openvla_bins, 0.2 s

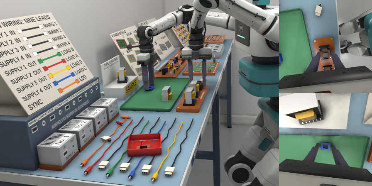R 48 -36 1619, 9 95 29, 42 -30 86, 56. L 271 -45 1534, 9 95 29, 95 1 -32, 46. Base. Camera 466, -8 -95 -29

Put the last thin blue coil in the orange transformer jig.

128 133 129 128 128 128 111 128 128 128 128 128 128 11 128 128 128
